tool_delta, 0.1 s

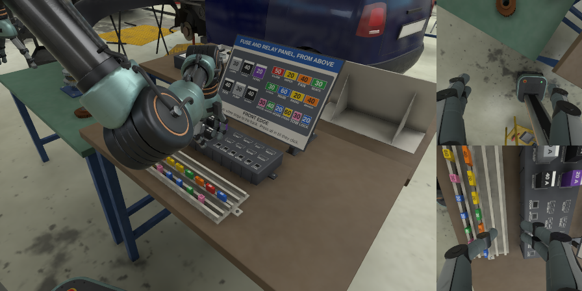R -19 456 658, 6 100 6, 68 -9 73, 38, tips 0 -28 145, 12 27 147, -12 27 147. L -728 357 993, 0 100 0, 96 0 -29, 126, tips 0 75 145, 12 -74 147, -12 -74 147. Base. Camera 1442, 1 59 81, 100 -1 0

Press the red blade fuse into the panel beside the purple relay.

R465464504499501500501t500500500i500499500m500499500 L501500500500500500500 B500500500
